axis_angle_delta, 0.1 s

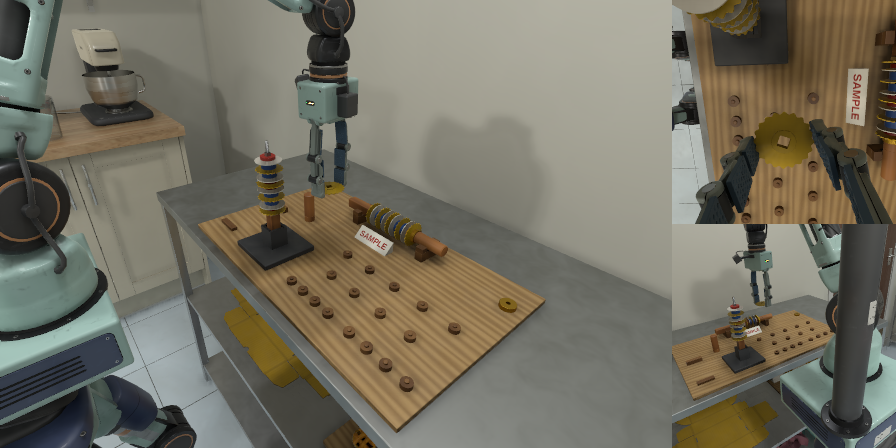R 499 -15 216, 1 0 -100, 97 24 0, 55. Base. Camera 92 -548 510, 54 68 -50, 79 -62 1

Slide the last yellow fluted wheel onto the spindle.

position: -1.3 3.4 3.8; rotation: 0.03 0.05 1.00 5.6; gripper: 4.7
base: 0.0 0.0 0.0
